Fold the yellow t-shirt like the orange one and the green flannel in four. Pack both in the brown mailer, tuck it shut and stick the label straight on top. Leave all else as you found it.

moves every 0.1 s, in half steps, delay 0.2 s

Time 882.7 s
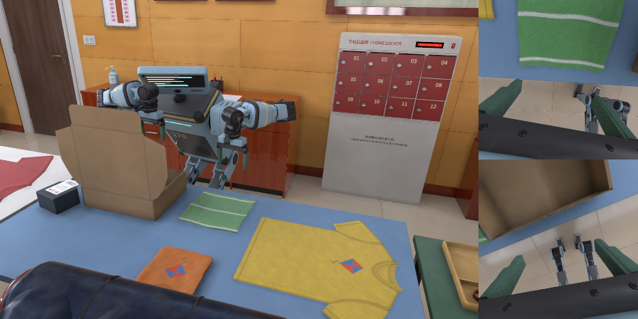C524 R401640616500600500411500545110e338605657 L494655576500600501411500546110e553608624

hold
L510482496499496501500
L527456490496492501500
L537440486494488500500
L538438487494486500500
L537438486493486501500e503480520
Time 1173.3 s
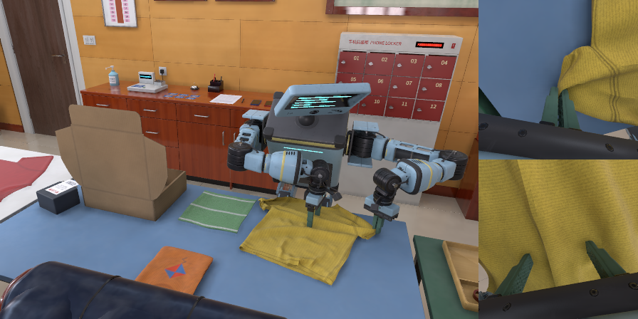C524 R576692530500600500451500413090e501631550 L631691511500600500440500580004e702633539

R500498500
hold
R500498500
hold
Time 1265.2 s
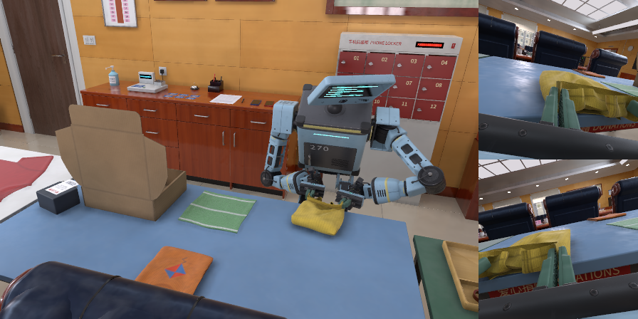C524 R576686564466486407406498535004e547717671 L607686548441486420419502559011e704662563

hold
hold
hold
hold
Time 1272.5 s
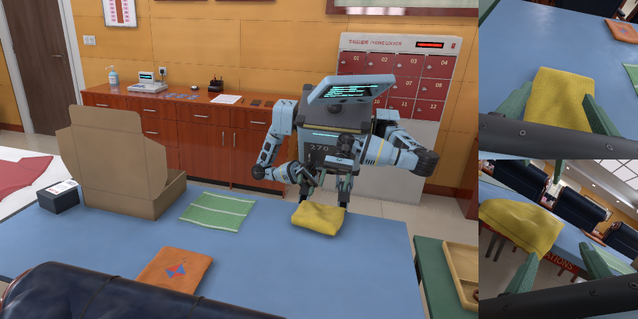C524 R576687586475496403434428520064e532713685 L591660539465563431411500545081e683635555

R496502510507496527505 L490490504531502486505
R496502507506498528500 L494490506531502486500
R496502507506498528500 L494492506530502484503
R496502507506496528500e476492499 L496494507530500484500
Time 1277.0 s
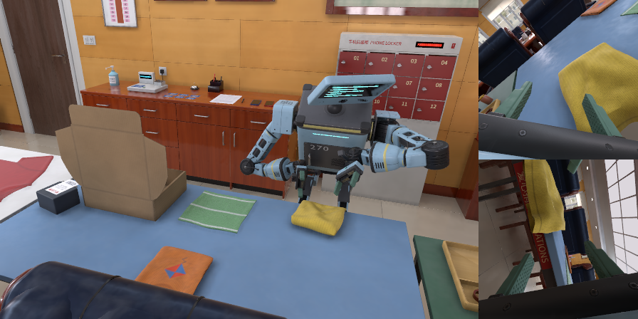C524 R574689591486500401500400500080e518706686 L607667547456527414452573548081e696630556

L520520531467504496500
L517520531467504496500e493550499
L517522531469506495500e503560506
L517524528469504492500e504558507
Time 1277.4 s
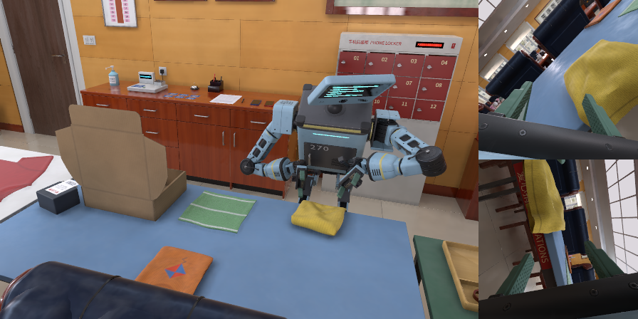C524 R574689591486500401500400500080e518706686 L612672555452504412457586527081e693641556

L514528525470502487500e503554508
L510532524473502482500e504548510
L509536523477502478500e504546513
L506542523477500475500e504548513
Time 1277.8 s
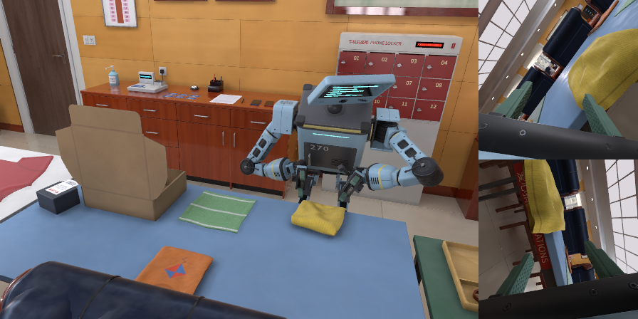C524 R574689591486500401500400500080e518706686 L615677561450490414464593511081e693650557

L507544521477498475500e504548516
L504548521477500475500e506546517
L503546520480500478500e507544518
L503528511487500487500e506526511
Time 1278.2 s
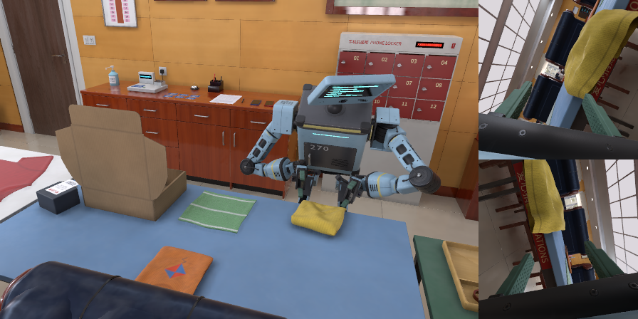C524 R574689591486500401500400500080e518706686 L617686566447485416482598493081e694660560

L500508503496500496500
hold
L500500500
R501502499500502500497 L500502500500500500493
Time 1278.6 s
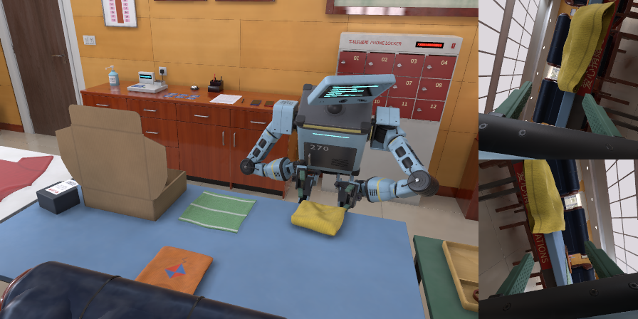C524 R574689591486500401500400500080e518706686 L617691568446482418490598485081e695666563

R507518493493506501500 L499512496496502501500e511514508
R514534486486510506500 L494524492492504503493e518526515
R518536481482512507500 L493528490489506503500e521528518
R515532479482512507500 L491524489489506503494e519524518
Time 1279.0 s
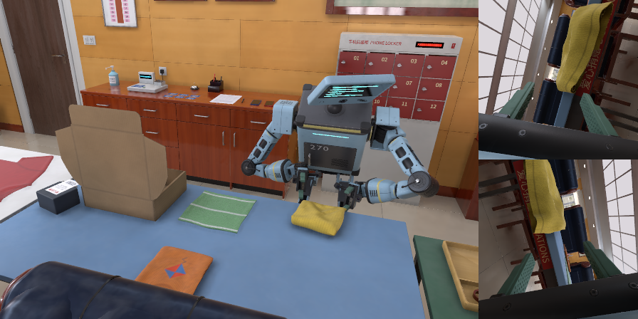C524 R575692590483496402502400504077e520707686 L617693567445480419490598483068e696668563

R511528477483510506500 L490518487490506501500e513516513
R510524476484510507497 L491514486490504501500e506512508
R510518473484510507500 L489510483489504503500e503510506
R510514467484506507500 L487506482492502503500e501510507
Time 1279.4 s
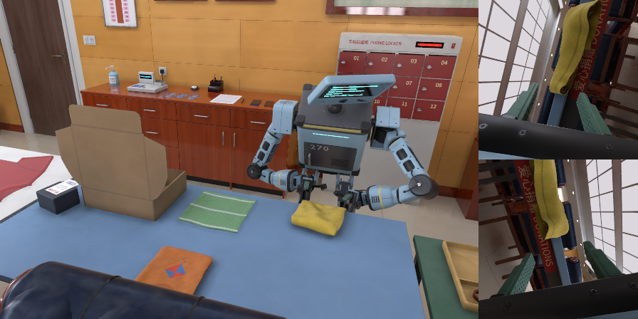C524 R578699584474480405509402518075e529712681 L615698564442471423486596474062e700673567

R505512460484502507500 L487502479492500503500e503514508
R501508456486500506500 L486502477492500503497e504516510
R500504458489500506500 L486498477494500503500e506512508
R497496460492500506500 L489492480e504504504
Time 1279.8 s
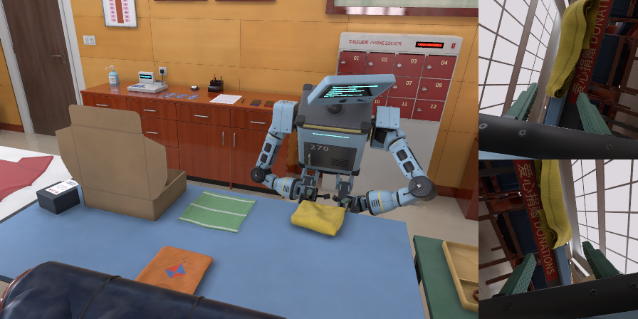C524 R580702577473469409514405528074e533713675 L612699560443465426484594469062e700675569

R494484463 L490484485
R496474468499500501500 L490478487
R498480482 L494486492
L497496497
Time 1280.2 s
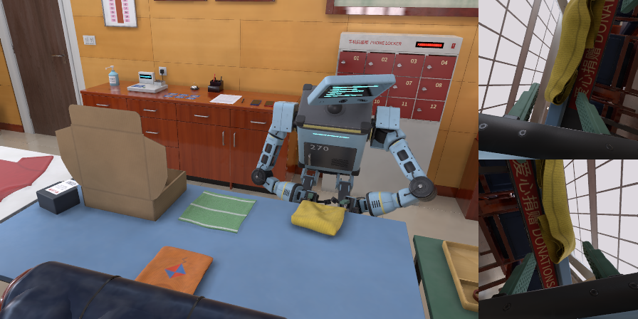C524 R579699569474463411517407533074e534713667 L609697556443463426483593467059e701677569

hold
hold
R500490497506500497470 L500494494504500499476
R499480496511500494460 L499488490510500496460
R500476500514500491460 L499488490513500493460
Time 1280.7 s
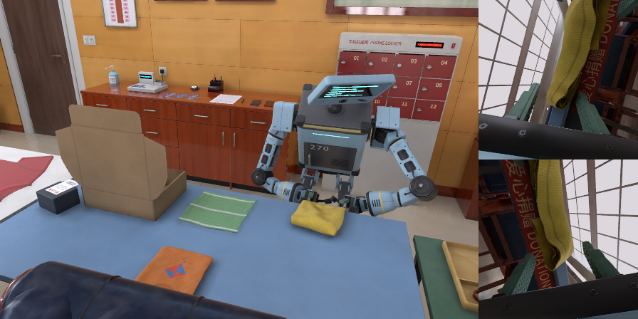C524 R579698567474463411518407533074e534713666 L609696555443464426483593467059e701676569

R501478504514500491460 L497488492513500493460
R503486506510500496460 L497490494508500497472
R500494503503500500468
L500500500501500499500
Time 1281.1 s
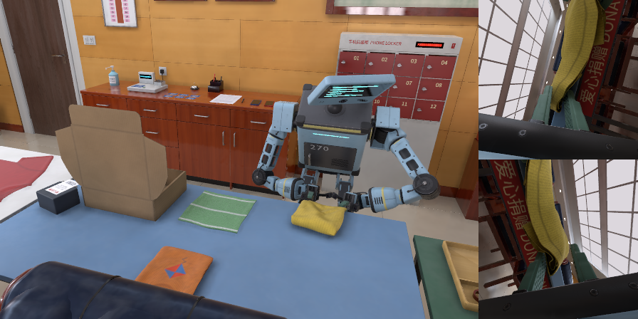C524 R579693567472473408512404524031e535714667 L608693553441473424487596475013e703672568

hold
hold
hold
hold
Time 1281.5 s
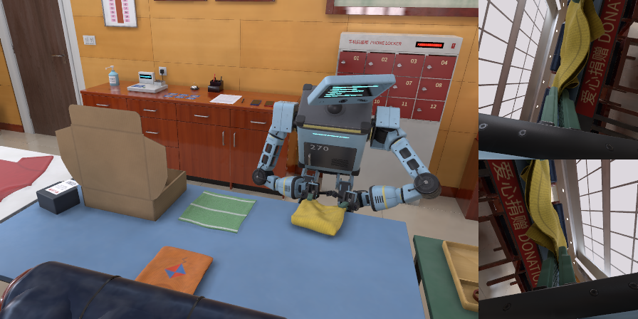C524 R579692567472474408512404523004e535714668 L608693553441475423488597477005e704672568

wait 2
R499472496507500496500 L499474493507500496500
R496446493516500493500e510500487 L496446487516500493500e515456484
R496438490518500490500e513500479 L493434482516500493500e514446480
R491444486518500490500e520500472 L490444476517500491500e511448483
R490450479518500490500e520500463 L487452470518502490500
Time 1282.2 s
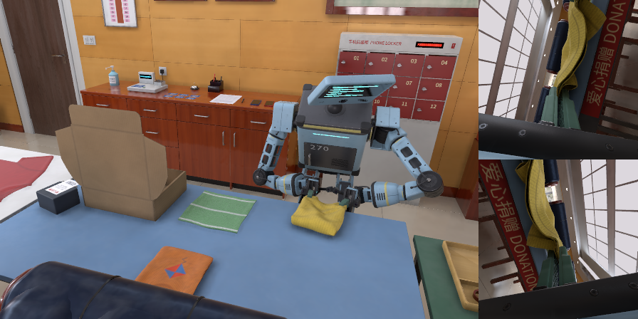C524 R578686567471480406510402518004e536714667 L608687552441481422491598483005e706667566

R486452469518502490500e521494450 L483452466520502489500
R480458461521502490500 L480456461521502490500
R476460456521502490500 L479460456521500490500
R476460453520500489500 L477462452520500489500
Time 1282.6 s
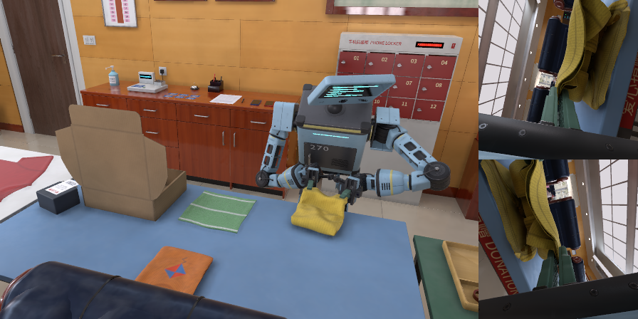C524 R576675562470496405502400504004e540713658 L605676546439496421498600496005e708656562

R476460451520500489500 L476460451518502490500
R474460452518502490500 L477460452520502491500e493438490
R476460453520502491500 L478460453521500490500e487434490
R476456456521500490500 L479456456521500490500e487436493
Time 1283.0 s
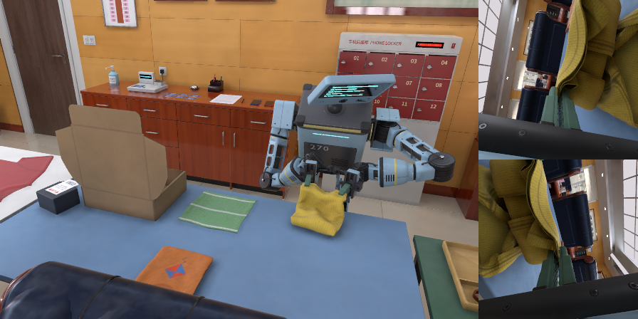C524 R570666551470513406494401489004e544709644 L600667535439512422506599511005e707644560

R477452458520500489500 L479454459521502490500
R479450459518502490500 L479450459520502489500
R479448459518502490500 L480450458520500489500
R477452461520500489500 L480454458521500490500
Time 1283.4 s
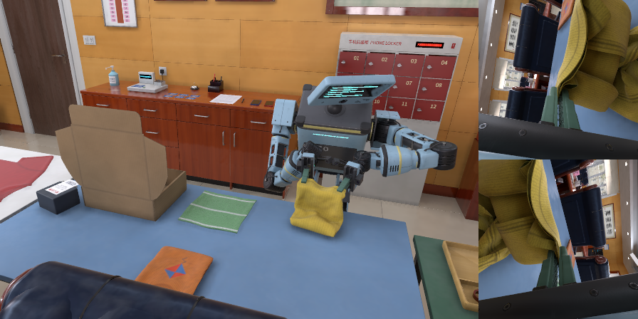C524 R564655540471530409485405473004e549697623 L594656524440530426515595527005e703627558

R479460459520500489500 L480462458521500490500
R476470456518502490500 L477470458520500489500
R474482455518500490500 L477482455518500490500e460462500
R474492452514500491500 L476494451516500493500e459474499
